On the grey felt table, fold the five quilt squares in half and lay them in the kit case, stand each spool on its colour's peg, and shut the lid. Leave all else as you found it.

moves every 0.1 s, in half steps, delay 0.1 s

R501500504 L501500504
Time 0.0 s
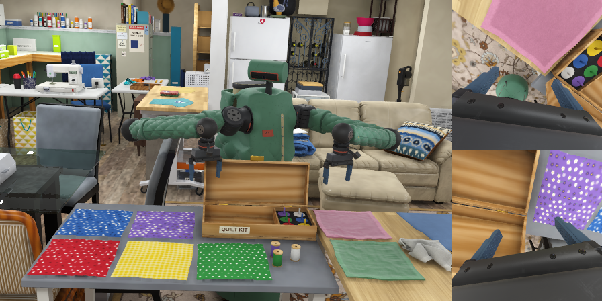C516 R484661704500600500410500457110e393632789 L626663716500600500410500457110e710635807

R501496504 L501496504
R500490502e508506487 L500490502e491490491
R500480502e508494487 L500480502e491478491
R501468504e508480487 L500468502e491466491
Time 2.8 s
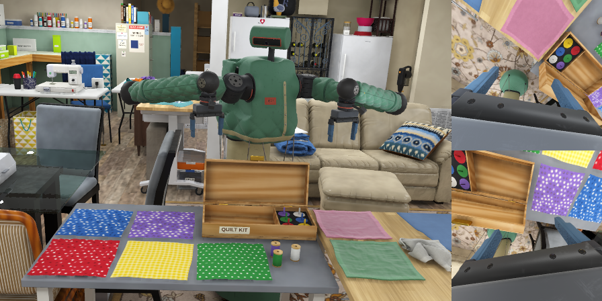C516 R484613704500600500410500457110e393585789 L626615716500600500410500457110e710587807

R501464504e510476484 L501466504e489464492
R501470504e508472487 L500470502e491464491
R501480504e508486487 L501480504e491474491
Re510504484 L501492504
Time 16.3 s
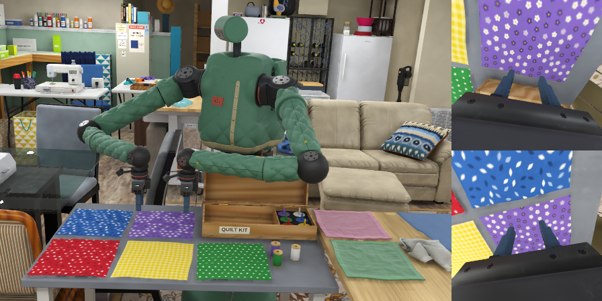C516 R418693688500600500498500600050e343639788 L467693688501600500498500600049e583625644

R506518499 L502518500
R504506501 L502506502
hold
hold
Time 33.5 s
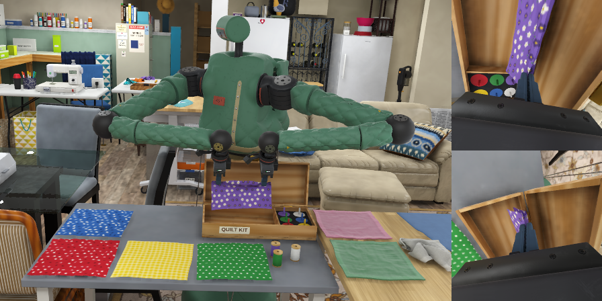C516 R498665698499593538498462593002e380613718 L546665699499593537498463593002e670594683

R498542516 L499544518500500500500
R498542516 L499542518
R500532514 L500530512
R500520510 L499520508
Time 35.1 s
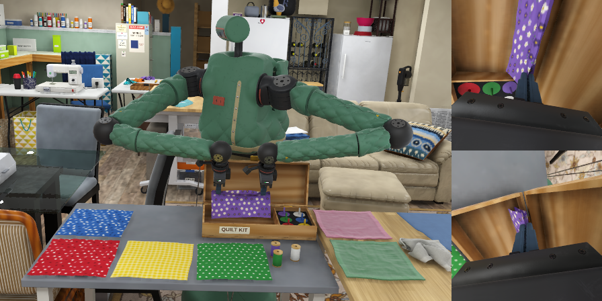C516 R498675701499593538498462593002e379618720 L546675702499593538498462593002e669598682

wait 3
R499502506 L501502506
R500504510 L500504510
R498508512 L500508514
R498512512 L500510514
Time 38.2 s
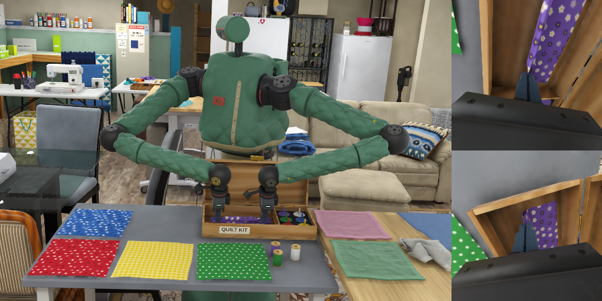C516 R499697680499596528498472596002e387625718 L546697681499596527498473596002e664604679

R498522486 L500524486496500501500
R498522488496500501500 L500522488496500501500
R498518490 L501516492496500499500
R499512494 L501510496
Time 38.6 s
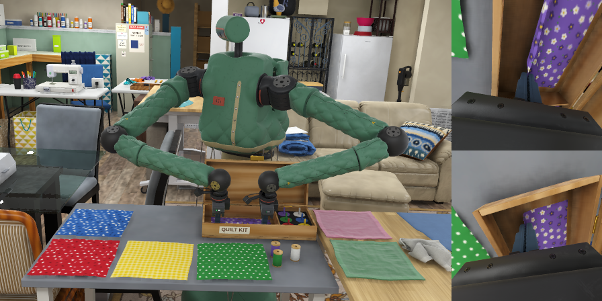C516 R499701676499597525498475597002e388626718 L546701677499597525498475597002e664605679

R500506498498500500500 L500506498
R498502502
hold
hold
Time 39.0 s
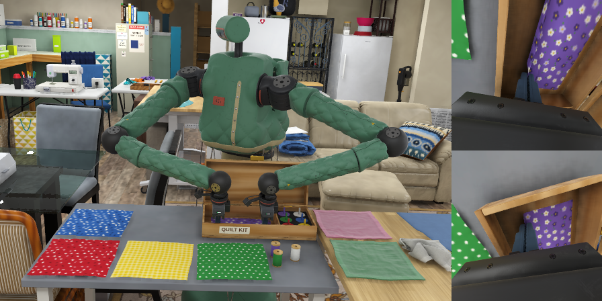C516 R499702676499597524498476597002e388627718 L546702677499597524498476597002e663606678

R498500502500500500522 L501500504500500500522
hold
hold
hold
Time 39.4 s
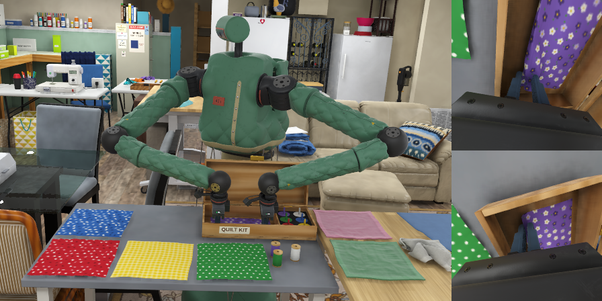C516 R499702676499597524498476597024e388627718 L547702677499597524498476597024e664606679

hold
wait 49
R500496502 L498496500498500500500
R500488500 L498488500
R500476500498500498500 L498476500496500501500
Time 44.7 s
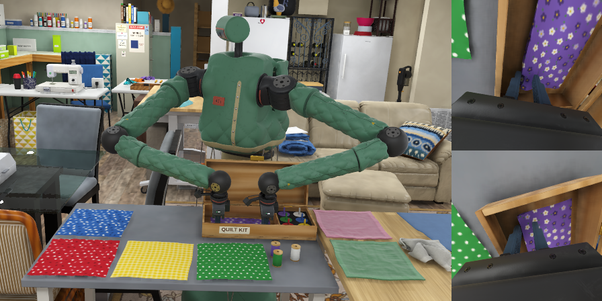C516 R499701675499597524498476597024e388626717 L546701676499597524498476597024e664605679

R500466498496500499500 L498466498
R500456498494500499500 L498456498496500499500
R499450496494500501500 L499452496494500499500
R499446496494500501500 L499446496494500499500
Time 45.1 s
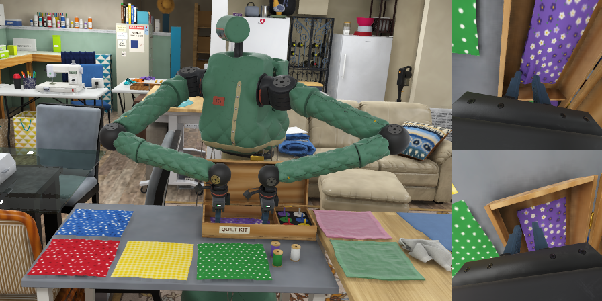C516 R499693674500598521498479598024e386622717 L546693676499598521498479598024e666602680

R499440494492500499500 L499440494492500499500
R499438494492500499500 L499436492492500499500e508472501
R499438494494500499500 L499440494492500499500e506470499
R499450494494500501500 L499450496e504478499
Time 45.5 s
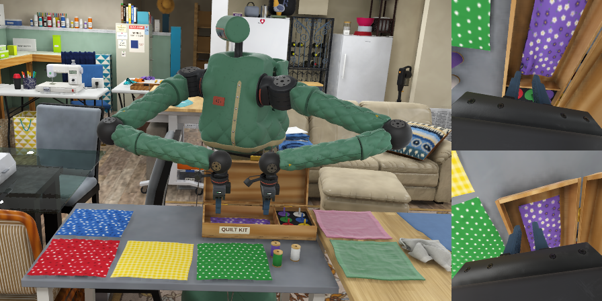C516 R499680673500599516498484599024e384615715 L546680674500599515498485599024e668597681

R500470498 L500470500498500500500
R500486502 L498488500498500500500
L498496500
hold
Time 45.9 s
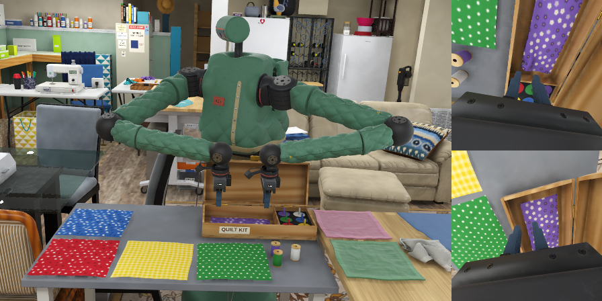C516 R499675672500599514498486599024e384612715 L546675673499599513498487599024e668595681

hold
R497502490498500498526 L498502490500500500526
R496504472 L496502474498500500500
R492506447496500499500 L490504447496500499500
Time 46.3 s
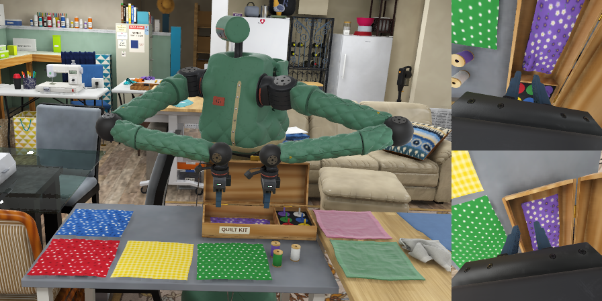C516 R498676669500599513498487599050e384612715 L546676671499599513498487599039e668595680

R488506425494500501500 L487508425494500499500
R484508409492500499500 L484510409492500499500
R483510405490500500500 L486510407492500499500
R483512405490500500500 L484512407492500499500
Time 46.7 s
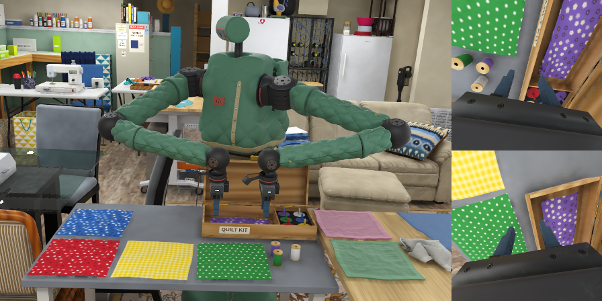C516 R496677651500600509498491600050e387611712 L543677653500600509498491600050e663598676

R484514409490498500500 L482514410492500501500
R482522410492498499500 L482522412492500501500e463510467
R482530412492500501500 L483528416492500499500
R483538418492500501500 L482536422492500499500
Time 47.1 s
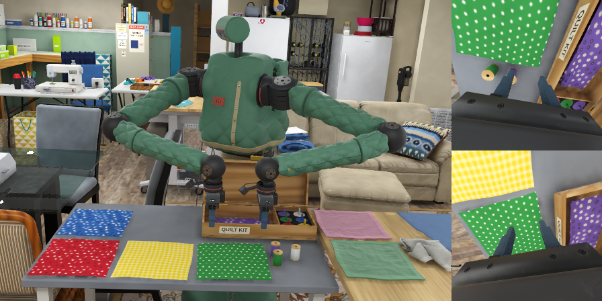C516 R492681632500600504497496600050e393611708 L540682634500600504498496600050e657600670

R485542425492500499500 L483544430
R487546441 L488548445494500501500
R489550455496500501500 L492550459
R494554475496500501500 L493552479
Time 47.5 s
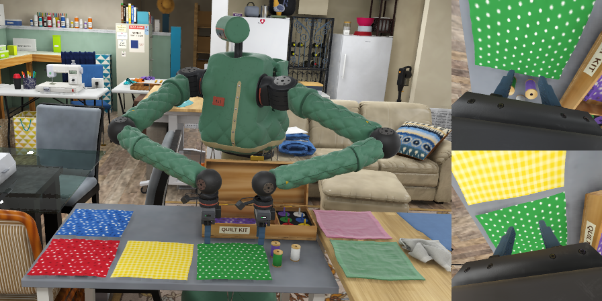C516 R490691619500600501497499600050e400614706 L537691621500600501498499600050e651604666

R498556488 L497556490
R498558498 L498556500
R498552502 L498552502
R499542504 L500542502e482512491
